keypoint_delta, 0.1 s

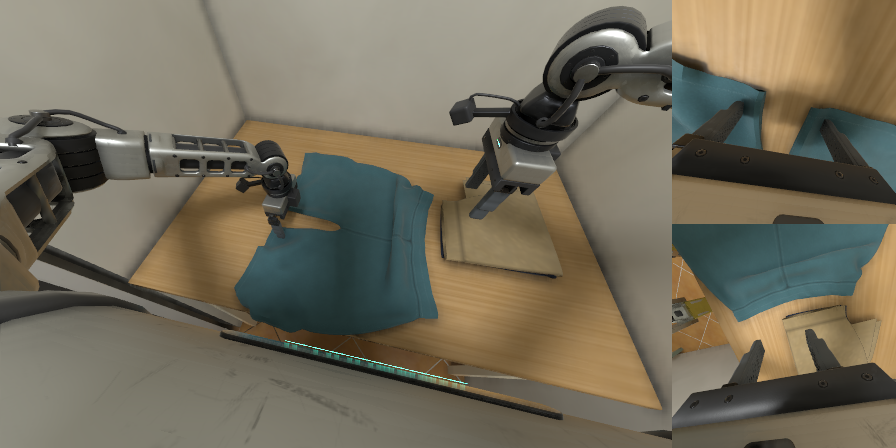R 243 302 251, 0 100 0, 21 0 98, 58. L -137 528 364, 0 100 0, 21 0 98, 108. Base. Head 12 57. Camera 543, 0 84 54, 100 0 0

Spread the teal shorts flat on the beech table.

R500500500 L500500500500500500500500500
